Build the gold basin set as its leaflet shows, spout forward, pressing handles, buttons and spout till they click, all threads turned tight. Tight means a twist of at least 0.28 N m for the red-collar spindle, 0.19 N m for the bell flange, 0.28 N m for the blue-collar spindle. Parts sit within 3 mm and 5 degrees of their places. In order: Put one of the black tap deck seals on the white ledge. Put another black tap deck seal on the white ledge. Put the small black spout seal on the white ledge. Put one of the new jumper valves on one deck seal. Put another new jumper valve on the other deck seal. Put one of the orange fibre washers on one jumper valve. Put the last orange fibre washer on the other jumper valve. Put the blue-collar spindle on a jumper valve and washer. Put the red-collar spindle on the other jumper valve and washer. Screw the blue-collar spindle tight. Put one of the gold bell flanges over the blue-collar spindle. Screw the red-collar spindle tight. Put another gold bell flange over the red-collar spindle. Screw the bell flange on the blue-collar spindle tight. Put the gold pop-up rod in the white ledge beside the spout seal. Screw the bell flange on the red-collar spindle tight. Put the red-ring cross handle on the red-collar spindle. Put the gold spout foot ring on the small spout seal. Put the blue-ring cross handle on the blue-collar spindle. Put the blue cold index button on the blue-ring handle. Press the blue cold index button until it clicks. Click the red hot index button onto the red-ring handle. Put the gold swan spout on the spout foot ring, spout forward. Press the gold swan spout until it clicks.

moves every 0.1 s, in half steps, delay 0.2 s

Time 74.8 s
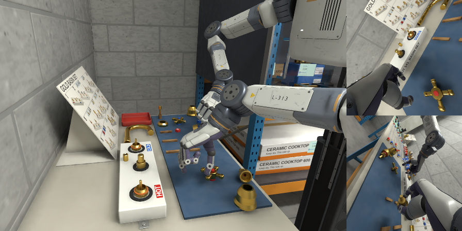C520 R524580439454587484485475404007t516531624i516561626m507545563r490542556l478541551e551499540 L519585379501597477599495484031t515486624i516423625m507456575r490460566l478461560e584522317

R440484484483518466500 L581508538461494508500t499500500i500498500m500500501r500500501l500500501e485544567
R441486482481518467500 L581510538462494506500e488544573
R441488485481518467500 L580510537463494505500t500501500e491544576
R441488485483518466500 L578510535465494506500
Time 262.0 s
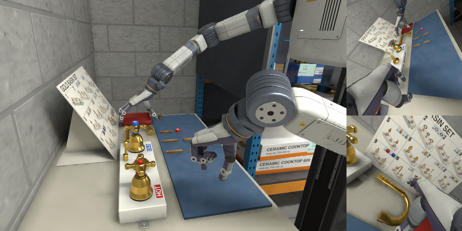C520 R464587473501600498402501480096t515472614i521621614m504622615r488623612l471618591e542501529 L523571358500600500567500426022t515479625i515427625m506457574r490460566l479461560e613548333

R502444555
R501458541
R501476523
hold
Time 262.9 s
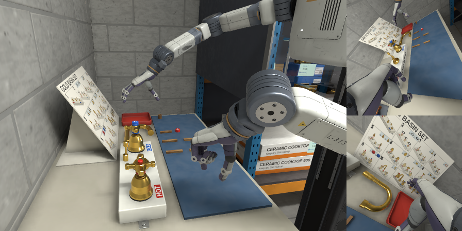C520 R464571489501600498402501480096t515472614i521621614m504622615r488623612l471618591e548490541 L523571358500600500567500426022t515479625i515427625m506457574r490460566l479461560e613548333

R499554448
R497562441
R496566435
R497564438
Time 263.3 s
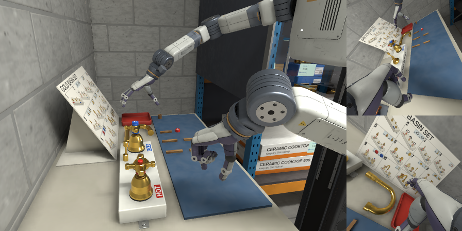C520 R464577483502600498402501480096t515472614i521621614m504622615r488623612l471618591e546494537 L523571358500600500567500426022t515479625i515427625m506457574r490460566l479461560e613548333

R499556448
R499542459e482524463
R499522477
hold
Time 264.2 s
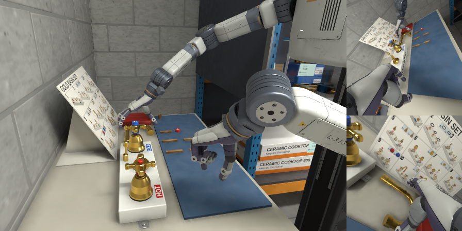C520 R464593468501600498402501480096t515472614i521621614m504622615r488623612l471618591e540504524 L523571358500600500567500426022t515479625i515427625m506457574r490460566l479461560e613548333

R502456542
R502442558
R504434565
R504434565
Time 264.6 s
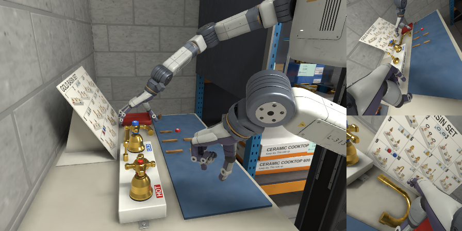C520 R464588472501600499402501480096t515472614i521621614m504622615r488623612l471618591e541501528 L523572358500600500567500426022t515479625i515427625m506457574r490460566l479461560e613548333

R503440559
R501450547
R502466531
R499484516
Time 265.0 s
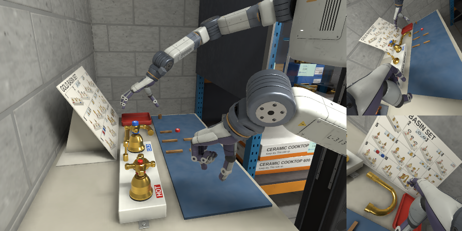C520 R464576485501600498402501480096t515472614i521621614m504622615r488623612l471618591e546493538 L523571358500600500567500426022t515479625i515427625m506457574r490460566l479461560e613548333

hold
hold
hold
R501516484
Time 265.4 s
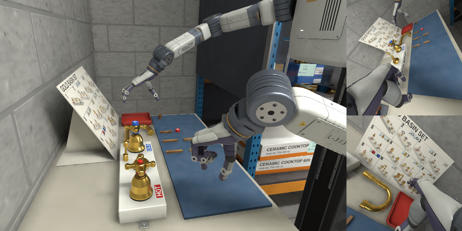C520 R464571489501600498402501480096t515472614i521621614m504622615r488623612l471618591e548490541 L523571358500600500567500426022t515479625i515427625m506457574r490460566l479461560e613548333

R500534467e480514477
R499554448
R495562439
R498568434
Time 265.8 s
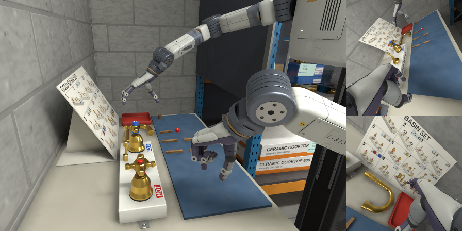C520 R464574486502600498402501480096t515472614i521621614m504622615r488623612l471618591e547492539 L523571358500600500567500426022t515479625i515427625m506457574r490460566l479461560e613548333

R497564438
R497556446
R498542458
R500524476
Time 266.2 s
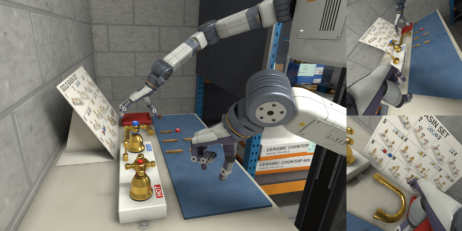C520 R464588472502600498402501480096t515472614i521621614m504622615r488623612l471618591e541502527 L523571358500600500567500426022t515479625i515427625m506457574r490460566l479461560e613548333

R500508492
hold
hold
R501484517
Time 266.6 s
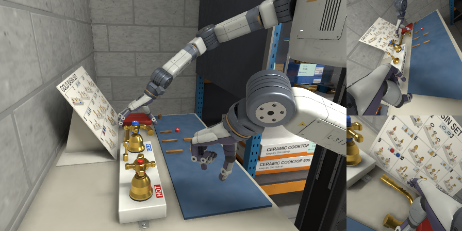C520 R463593468501600499402501480096t515472614i521621614m504622615r488623612l471618591e540504524 L523571358500600500567500426022t515479625i515427625m506457574r490460566l479461560e613548333

R502466534
R501446552
R505438561e520450550
R502432566
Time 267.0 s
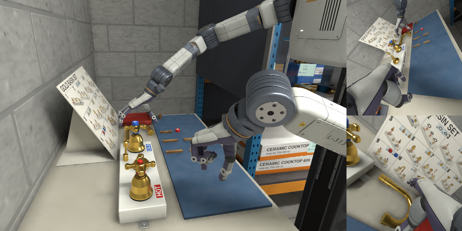C520 R464590471501600499402501480096t515472614i521621614m504622615r488623612l471618591e541502527 L523572358500600500567500426022t515479625i515427625m506457574r490460566l479461560e613548333

R504434565
R503444554
R502458540
R501478523
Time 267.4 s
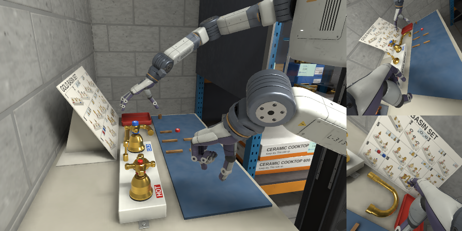C520 R464577483501600498402501480096t515472614i521621614m504622615r488623612l471618591e545493537 L523571358500600500567500426022t515479625i515427625m506457574r490460566l479461560e613548333

hold
R500500500
hold
hold
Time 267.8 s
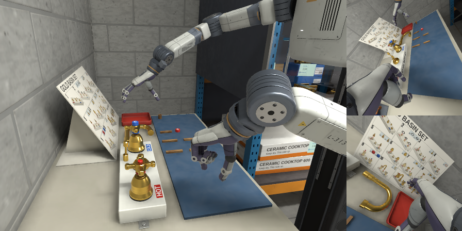C520 R464571489501600498402501480096t515472614i521621614m504622615r488623612l471618591e548490541 L523571358500600500567500426022t515479625i515427625m506457574r490460566l479461560e613548333

R499516483
R498534466
R497554449
R495562442
R496566435
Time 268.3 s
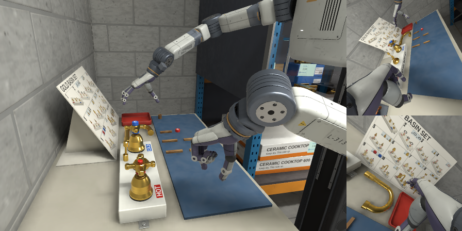C520 R464575485501600498402501480096t515472614i521621614m504622615r488623612l471618591e546493537 L523571358500600500567500426022t515479625i515427625m506457574r490460566l479461560e613548333

R498564436
R497554446e478534453
R498544458
R499522477
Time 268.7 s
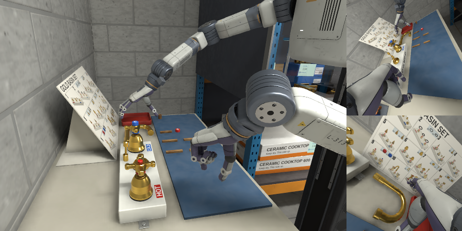C520 R464587474502600498402501480096t515472614i521621614m504622615r488623612l471618591e542500529 L523571358500600500567500426022t515479625i515427625m506457574r490460566l479461560e613548333

hold
R500500500
hold
hold
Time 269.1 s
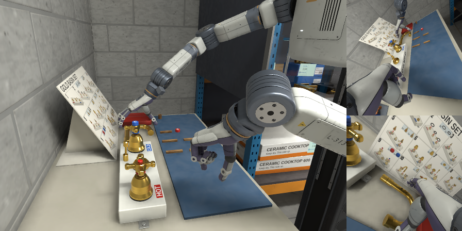C520 R464592468502600499402501480096t515472614i521621614m504622615r488623612l471618591e540504524 L523571358500600500567500426022t515479625i515427625m506457574r490460566l479461560e613548333

R499484516
R502466534
R503446554
R505436561
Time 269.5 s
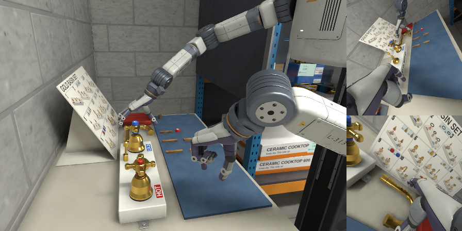C520 R464591470502600498402501480096t515472614i521621614m504622615r488623612l471618591e541502527 L523572358500600500567500426022t515479625i515427625m506457574r490460566l479461560e613548333

R502432566
R503436562
R503446554e525460538
R502458540e519468527
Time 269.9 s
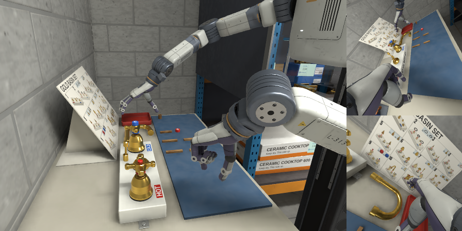C520 R464579482501600498402501480096t515472614i521621614m504622615r488623612l471618591e546494537 L523571358500600500567500426022t515479625i515427625m506457574r490460566l479461560e613549333

R500476524
hold
R500500500
hold
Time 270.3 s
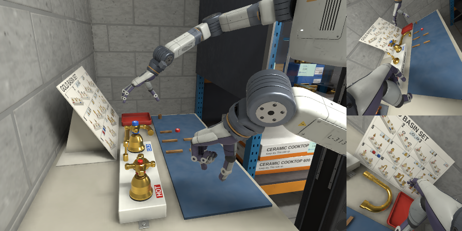C520 R464571489501600498402501480096t515472614i521621614m504622615r488623612l471618591e548490540 L523571358500600500567500426022t515479625i515427625m506457574r490460566l479461560e613548333

hold
hold
R501516484
R498534466
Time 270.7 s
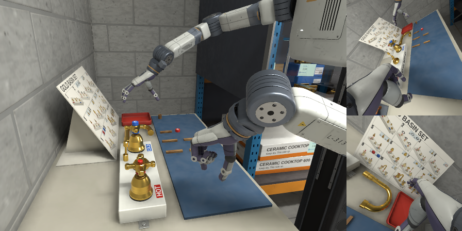C520 R464571489501600498402501480096t515472614i521621614m504622615r488623612l471618591e548490540 L523571358500600500567500426022t515479625i515427625m506457574r490460566l479461560e613548333

R496554448
R494562441
R496566435
R498564436
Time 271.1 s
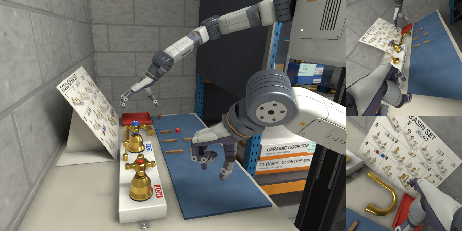C520 R464579482502600498402501480096t515472614i521621614m504622615r488623612l471618591e545493536 L523571358500600500567500426022t515479625i515427625m506457574r490460566l479461560e613548333

R498554445
R499542459e482524463
R499524477e490512478
hold
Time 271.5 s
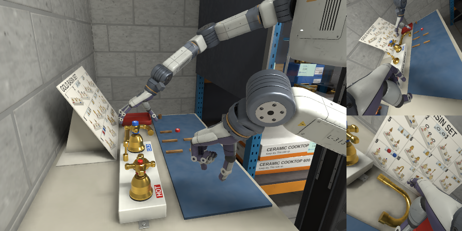C520 R464591469502600498402501480096t515472614i521621614m504622615r488623612l471618591e540503525 L523571358500600500567500426022t515479625i515427625m506457574r490460566l479461560e613548333

hold
hold
R502484515
R502466534
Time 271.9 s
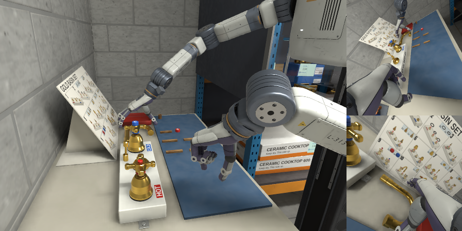C520 R463592468501600498402501480096t515472614i521621614m504622615r488623612l471618591e540504524 L523571358500600500567500426022t515479625i515427625m506457574r490460566l479461560e613548333

R501446552
R502438561
R504434565
R502434564
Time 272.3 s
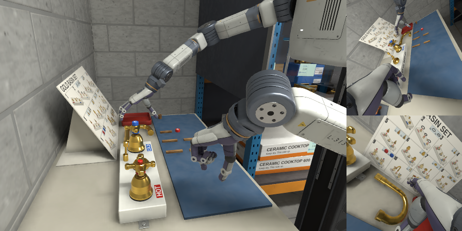C520 R464585475501600499402501480096t515472614i521621614m504622615r488623612l471618591e542500529 L523571358500600500567500426022t515479625i515427625m506457574r490460566l479461560e613548333

R503444554
R502458542
R501478523e506476514
Re503488505
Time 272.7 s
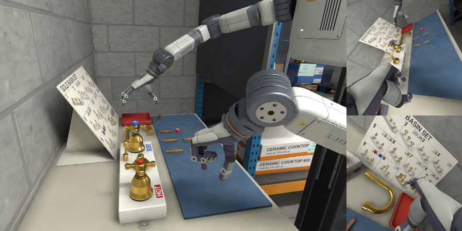C520 R464573487501600498402501480096t515472614i521621614m504622615r488623612l471618591e547492539 L523571358500600500567500426022t515479625i515427625m506457574r490460566l479461560e613548333

R500498500
hold
R500500500
R500510492
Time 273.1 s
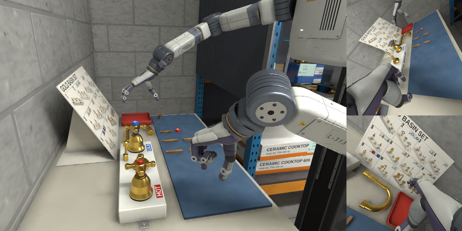C520 R464571489501600498402501480096t515472614i521621614m504622615r488623612l471618591e548489540 L523571358500600500567500426022t515479625i515427625m506457574r490460566l479461560e613548333

R499526475
R498544458
R497556444
R498566436
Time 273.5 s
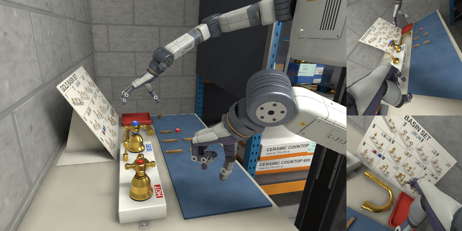C520 R464574486502600498402501480096t515472614i521621614m504622615r488623612l471618591e547491539 L523571358500600500567500426022t515479625i515427625m506457574r490460566l479461560e613548333

R496568435
R497560441
R497548452e479530457
R498532469
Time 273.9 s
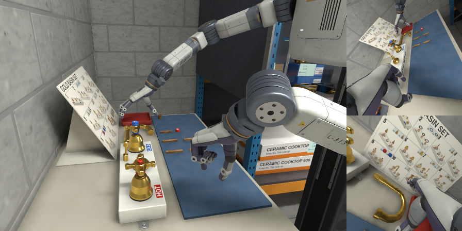C520 R464587474502600499402501480096t515472614i521621614m504622615r488623612l471618591e542499530 L523571358500600500567500426022t515479625i515427625m506457574r490460566l479461560e613548333

R498514485
hold
hold
hold
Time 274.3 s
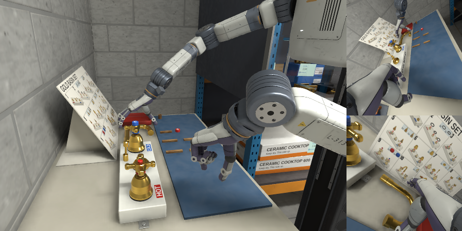C520 R463593468501600498402501480096t515472614i521621614m504622615r488623612l471618591e539503524 L523571358500600500567500426022t515479625i515427625m506457574r490460566l479461560e613548333

R502484515
R502466534
R501446552
R505438561
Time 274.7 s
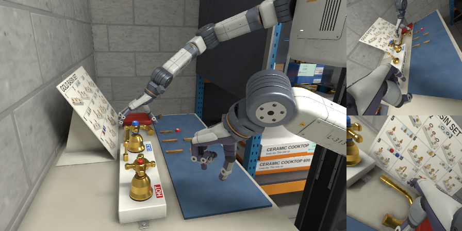C520 R464591470501600499402501480096t515472614i521621614m504622615r488623612l471618591e540503525 L523571358500600500567500426022t515479625i515427625m506457574r490460566l479461560e613548333

R504434565
R504436565
R502444555
R502458542
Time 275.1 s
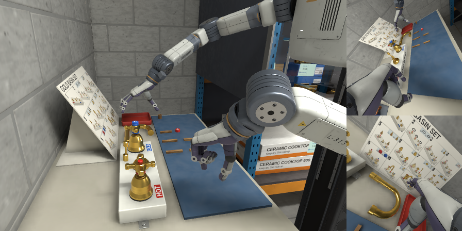C520 R464577483501600498402501480096t515472614i521621614m504622615r488623612l471618591e546493537 L523571358500600500567500426022t515479625i515427625m506457574r490460566l479461560e613548333

R501476523
hold
hold
hold
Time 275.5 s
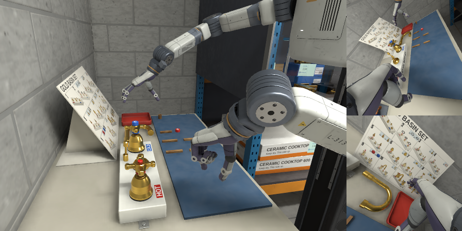C520 R464571489501600498402501480096t515472614i521621614m504622615r488623612l471618591e548490541 L523571358500600500567500426022t515479625i515427625m506457574r490460566l479461560e613548333

hold
R499516483e491504489
R498534466e479512476
R499552448
